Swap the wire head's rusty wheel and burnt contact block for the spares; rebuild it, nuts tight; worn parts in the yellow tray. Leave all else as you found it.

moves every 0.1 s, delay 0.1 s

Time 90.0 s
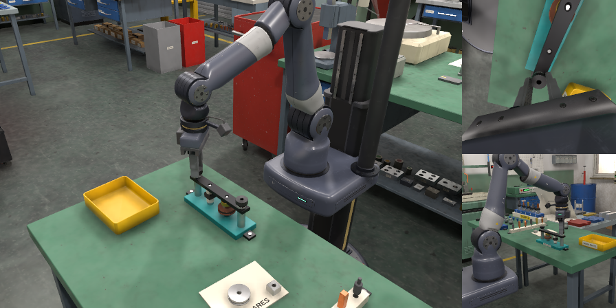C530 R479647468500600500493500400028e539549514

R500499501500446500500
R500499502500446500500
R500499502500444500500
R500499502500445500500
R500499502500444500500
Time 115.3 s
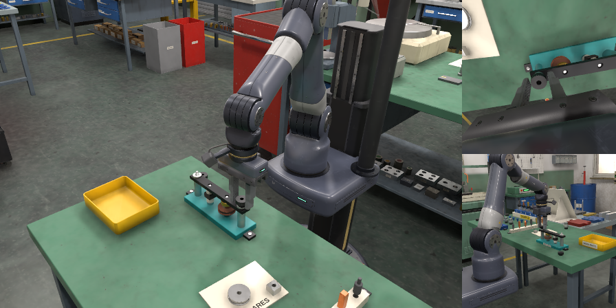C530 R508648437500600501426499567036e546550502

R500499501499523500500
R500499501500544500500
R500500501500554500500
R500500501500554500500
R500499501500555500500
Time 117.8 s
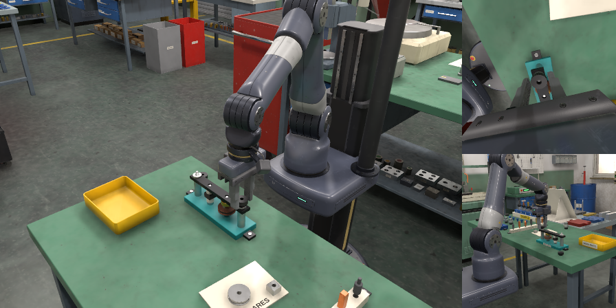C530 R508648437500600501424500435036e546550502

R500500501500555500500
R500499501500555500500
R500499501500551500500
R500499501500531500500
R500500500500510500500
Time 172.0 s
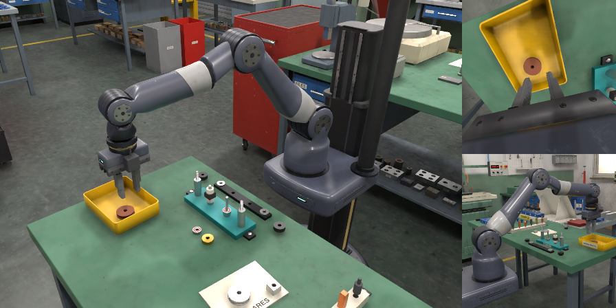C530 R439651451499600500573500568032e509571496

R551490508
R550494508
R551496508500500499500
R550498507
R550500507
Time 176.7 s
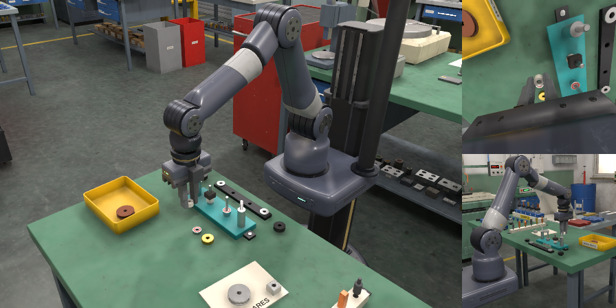C530 R475657443500600501573499568019e529557498

R498527498
R500517501
R500509501
R501503501
R501501501
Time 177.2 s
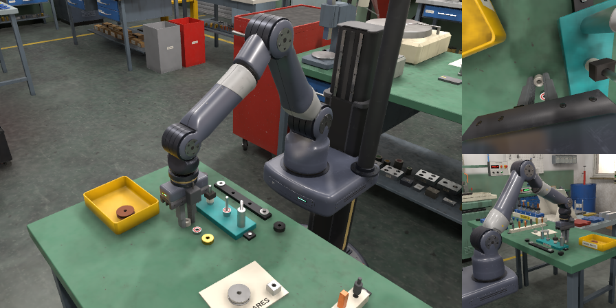C530 R474668442500600500573500568019e524563492

hold
hold
R500500501500500500514
hold
hold
hold
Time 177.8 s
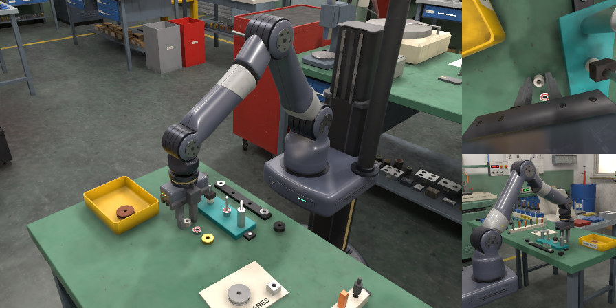C530 R474669442500600501573500568032e523563492

R501496501
R501490501
R501480502
R502469503
R506462507
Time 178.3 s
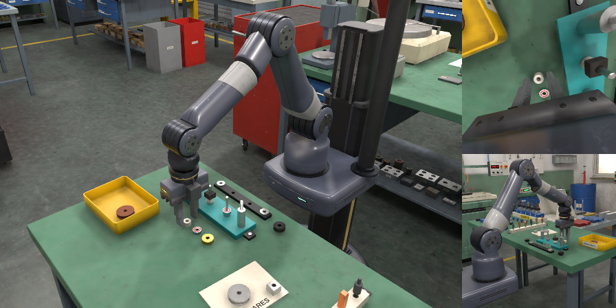C530 R474663442500600501573500568033e526560495

R512459514
R518466523
R524478530
R525490530
R521500524
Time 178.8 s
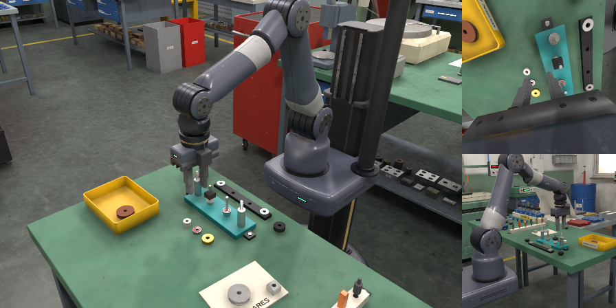C530 R482647451499600500574500568033e536552506

R513506515
R505509507
R501507502
R500504500
hold
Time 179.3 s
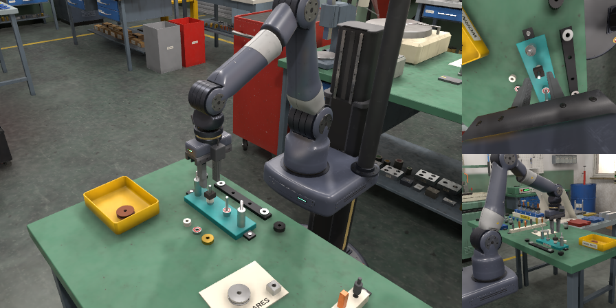C530 R488649459500600500573500568033e541549510

hold
R500499501
R500503501
R500509501
R500516500
R500520500
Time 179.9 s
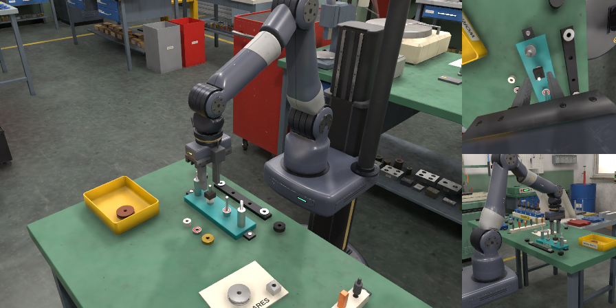C530 R487652458500600501573500568033e539550509

R500519501
R500512501
R500505500
hold
hold
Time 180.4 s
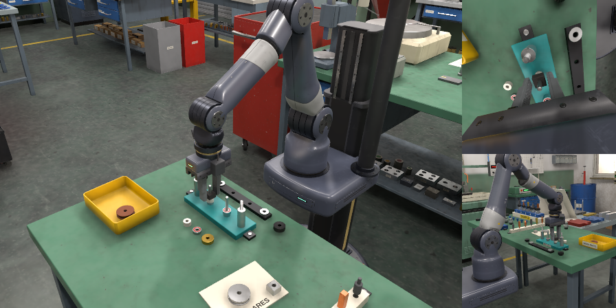C530 R487659458500600501573500568033e537551507

R501500501499500500468
hold
hold
hold
hold
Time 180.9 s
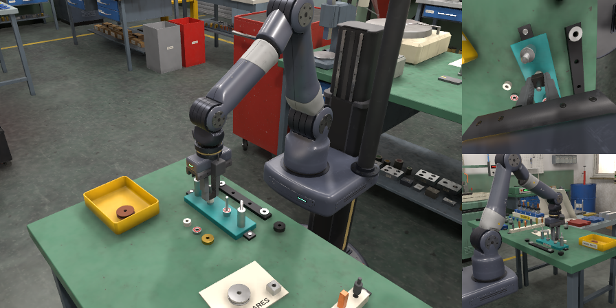C530 R488659458500600500573500568022e537551507

hold
R499493501
R499486501
R500480501
R499478501
R498480501
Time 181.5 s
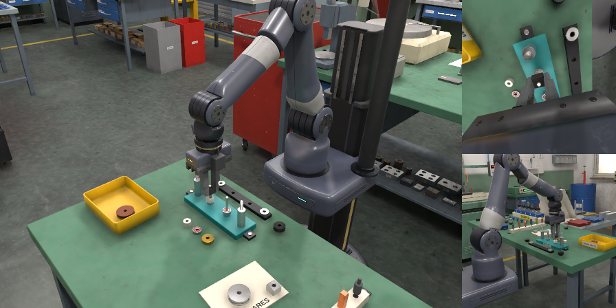C530 R488653458500600500573500568022e540550510

R495483501
R483488502500499501500
R471493503
R459496503
R451498504500499500500
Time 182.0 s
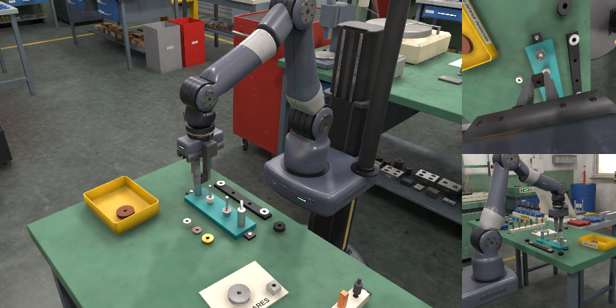C530 R481647459499600500573501568022e538550510

R449500505
R448501505500499500500
R448501504500499501500
R449502504500499501500
R450504504500499501500
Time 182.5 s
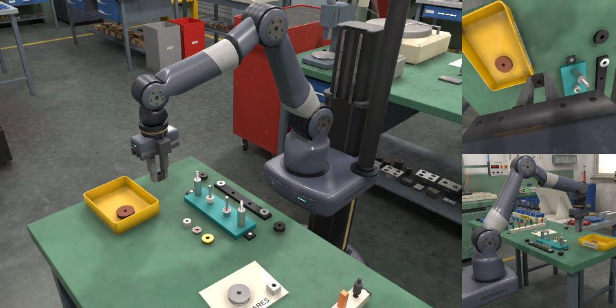C530 R452647460500600500572500570022e519560504

R450507504500499500500
R454511504500499500500
R460514504500499501500
R475513502
R489511502
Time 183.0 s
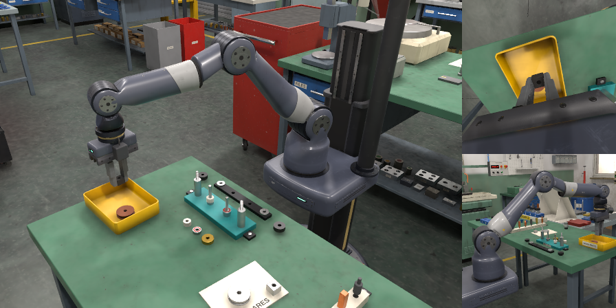C530 R426652462500600500570499571022e500577500

R497505500
hold
R501499500
hold
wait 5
R502503501
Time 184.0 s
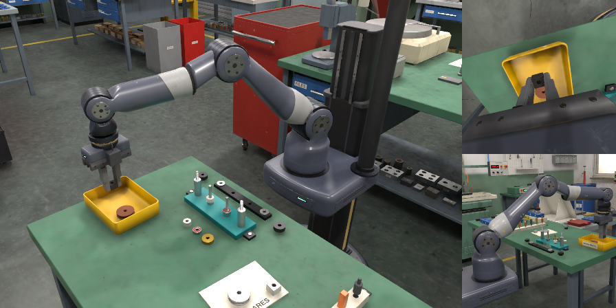C530 R423655462500600500570500571022e498580500

R501509501
R500515500
R501519500
R501519500
R501518501
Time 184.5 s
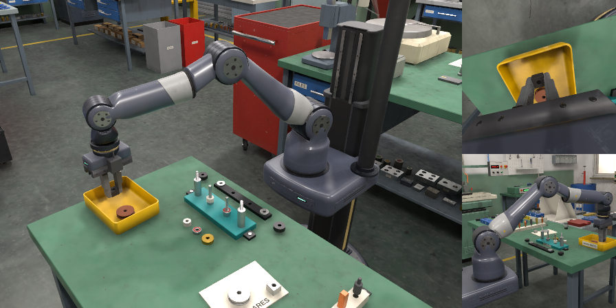C530 R423663462500600500570500571022e496582499

R500512501
R501506501
hold
R501500500
hold
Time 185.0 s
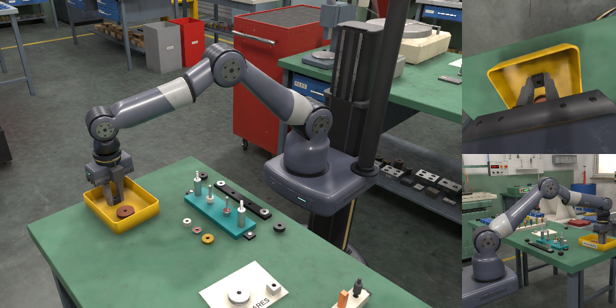C530 R423668462500600500570500571022e496583499

hold
R500500500499500500513
hold
hold
hold
R501495501
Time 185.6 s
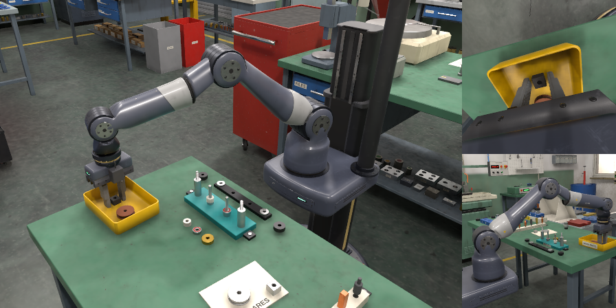C530 R423668462500600500570500571035e496583499

R501489501
R501482501
R501476501
R504476499
R509482494
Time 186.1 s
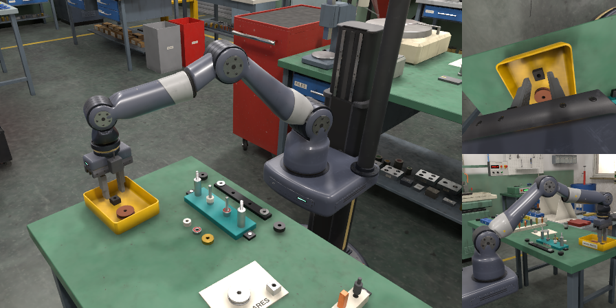C530 R424659462500600500570500571035e498580500

R518488487
R529493479500501500500
R537495474
R541497471500501500500
R543498469500502500500
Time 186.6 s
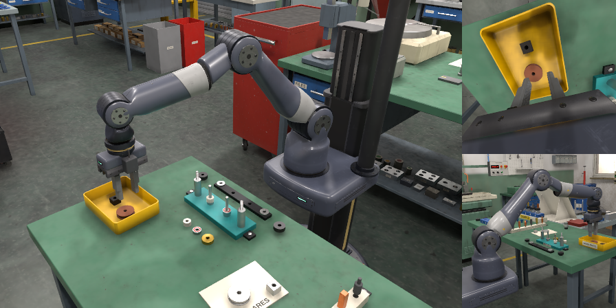C530 R440655450499600500571501570035e508571496

R543498469500502499500
R543499470500502499500
R543499470500502500500
R542499470500502500500
R543499469500503500500
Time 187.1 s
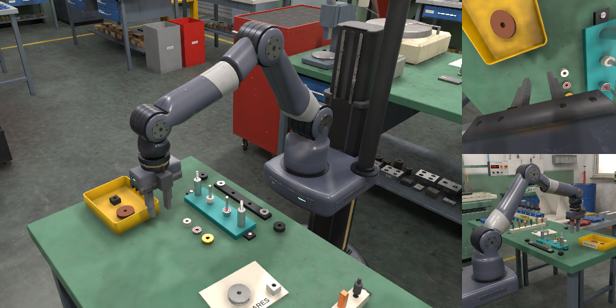C530 R461654435499600500574501568035e518567491

R543500469
R542499470499502499500
R542498470499503499500
R541499471
R542500470500502500500
